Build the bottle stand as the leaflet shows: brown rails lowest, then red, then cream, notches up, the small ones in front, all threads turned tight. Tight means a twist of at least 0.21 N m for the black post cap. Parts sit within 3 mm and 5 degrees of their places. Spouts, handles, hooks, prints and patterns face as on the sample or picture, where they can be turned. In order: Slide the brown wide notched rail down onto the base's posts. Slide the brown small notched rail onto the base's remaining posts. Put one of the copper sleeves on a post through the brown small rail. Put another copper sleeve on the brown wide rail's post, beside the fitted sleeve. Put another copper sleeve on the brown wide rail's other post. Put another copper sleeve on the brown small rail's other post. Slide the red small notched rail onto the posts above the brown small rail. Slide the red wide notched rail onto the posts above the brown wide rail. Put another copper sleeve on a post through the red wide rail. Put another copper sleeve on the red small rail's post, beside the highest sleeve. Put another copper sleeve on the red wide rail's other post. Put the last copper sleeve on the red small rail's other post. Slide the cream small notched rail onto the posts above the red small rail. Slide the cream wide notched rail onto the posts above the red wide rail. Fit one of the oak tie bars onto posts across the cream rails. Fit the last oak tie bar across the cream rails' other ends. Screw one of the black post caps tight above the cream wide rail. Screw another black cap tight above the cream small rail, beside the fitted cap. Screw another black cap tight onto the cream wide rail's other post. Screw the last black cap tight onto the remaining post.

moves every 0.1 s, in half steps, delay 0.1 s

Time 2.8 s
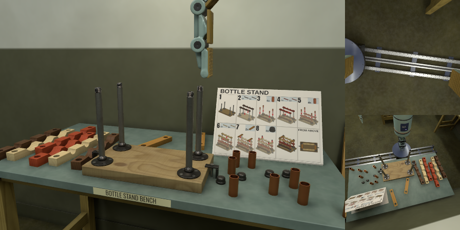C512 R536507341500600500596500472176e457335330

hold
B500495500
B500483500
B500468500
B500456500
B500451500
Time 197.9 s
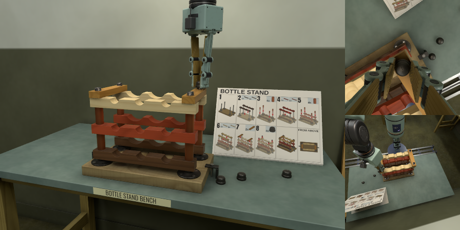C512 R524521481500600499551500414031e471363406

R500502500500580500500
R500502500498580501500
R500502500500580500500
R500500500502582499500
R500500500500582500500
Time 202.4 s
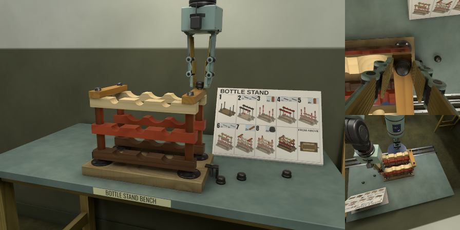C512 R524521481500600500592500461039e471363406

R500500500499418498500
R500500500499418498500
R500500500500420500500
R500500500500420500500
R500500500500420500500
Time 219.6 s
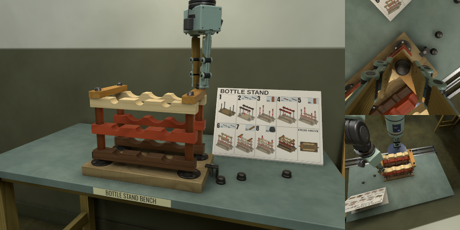C512 R524521481500600500549500413039e471363406

R500500500500418500500
R500500500500418500500
R500500500500420500500
R500500500500420500500
R500500500500420500500
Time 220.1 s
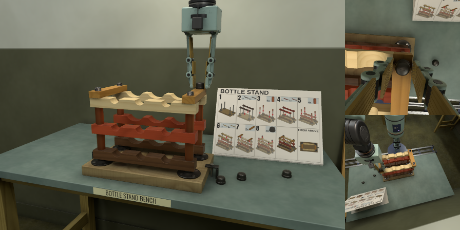C512 R524521481500600500596500472039e471363406

R500500500500420500500
R500500500500420500500
R500500500500420500500
R500500500500418500500
R500500500500418500500
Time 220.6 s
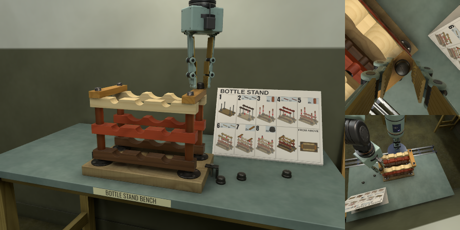C512 R524521481500600500588500547039e471363406

R500500500500420500500
R500500500500420500500
R500500500500420500500
R500500500500420500500
R500500500500420500500
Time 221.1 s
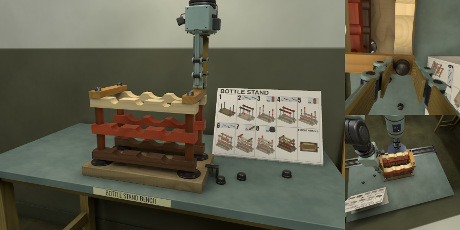C512 R524521481500600500530500595039e471363406

R500500500500420500500
R500500500500420500500
R500500500500420500500
R500500500500418500500
R500500500500426500481
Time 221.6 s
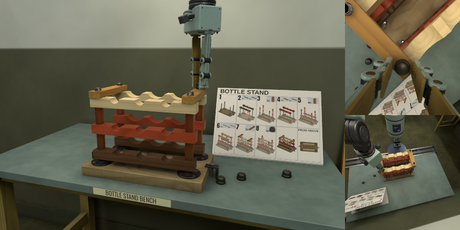C512 R524521481500600500455500589039e471363406

R500500500500458500500
R500500500500490500500
R500500500500508500500
R500500500500520500500
R500500500500546500500
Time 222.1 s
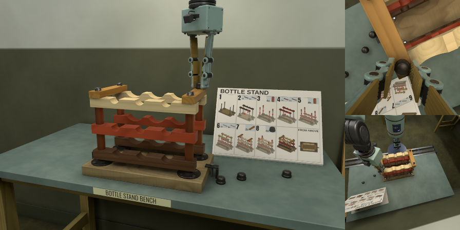C512 R524521481500600500436500577031e471363406

R500500500500568500500
R500500500500578500500
R500500500500580500500
R500500500500580500500
R500500500500580500500
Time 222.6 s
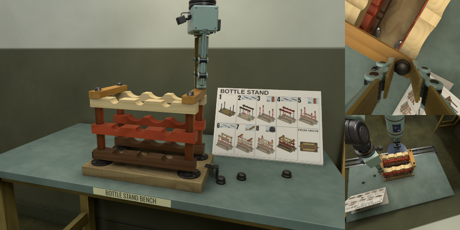C512 R524522481500600500504500600031e471363406

R500500500500580500500
R500500500500580500500
R500500500500578500500
R500500500500578500500
R500500500500580500500
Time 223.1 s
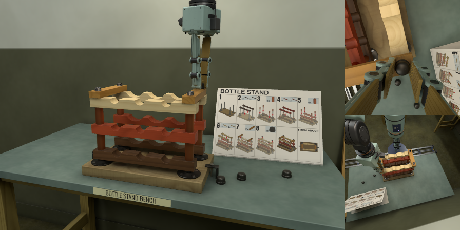C512 R524522481500600500566500575031e471363406

R500500500500580500500
R500500500500580500500
R500500500500580500500
R500500500500580500500
R500500500500580500500
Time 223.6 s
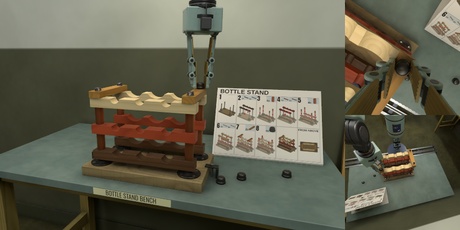C512 R524522481500600500600500508031e471363406

R500500500500578500500
R500500500500578500500
R500500500500580500500
R500500500500580500500
R500498500500580500500
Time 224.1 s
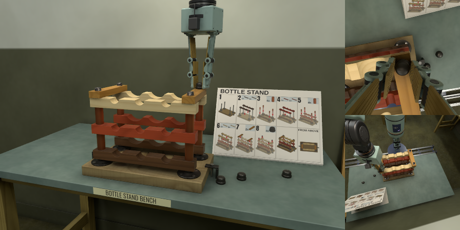C512 R524522481500600500577500437031e471363406

R500498500500580500500
R500498500500578500500
R500498500500578500500
R500498500500580500500
R500498500500580500500
